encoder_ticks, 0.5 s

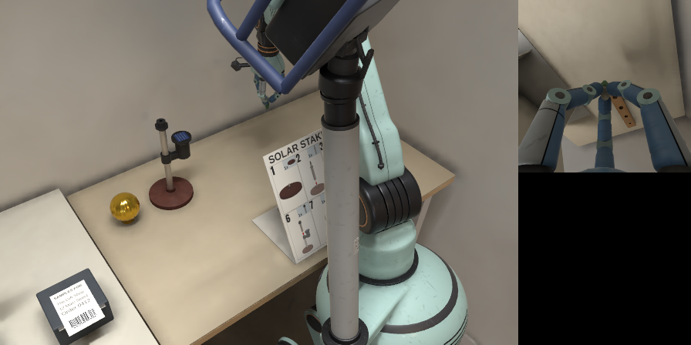R joints 26 22 89 5 60 41, 463 -223 234, 0 0 -100, 37 -93 0, 7, tips 0 -11 146, 10 6 146, -11 6 146. Torso joints 220. Base. Camera -309 697 1020, 49 -56 -67, -75 -66 2
2340,2300,3056,2103,2733,2512,7,0,-11,146,10,6,146,-11,6,146,220,0,0,2048

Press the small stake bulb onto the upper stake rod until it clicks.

2174,2267,3001,2075,2813,2686,0,0,1,139,-5,-2,136,3,-2,137,220,0,0,2048
